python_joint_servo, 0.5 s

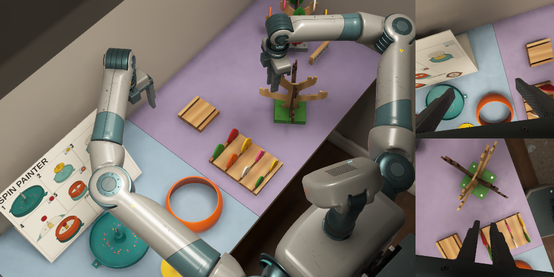R joints 105 56 -92 110 101 -97 -11, 567 -317 264, 0 -1 -100, -91 41 0, 22. L joints 100 15 -82 62 -87 103 -132, 749 102 306, 0 0 -100, 0 -100 0, 128. Torso joints 677. Camera -81 495 1636, 40 -33 -86, -67 -75 -3
right.servo_j([1.836, 0.973, -1.605, 1.925, 1.764, -1.687, -0.186])
right.gripper.move(0.022)
left.servo_j([1.753, 0.260, -1.438, 1.079, -1.511, 1.803, -2.305])
left.gripper.move(0.128)
torso.move(0.677)

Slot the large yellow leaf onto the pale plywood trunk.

right.servo_j([1.689, 0.814, -1.655, 2.041, 1.632, -1.528, -0.325])
left.servo_j([1.754, 0.260, -1.438, 1.079, -1.511, 1.804, -2.305])
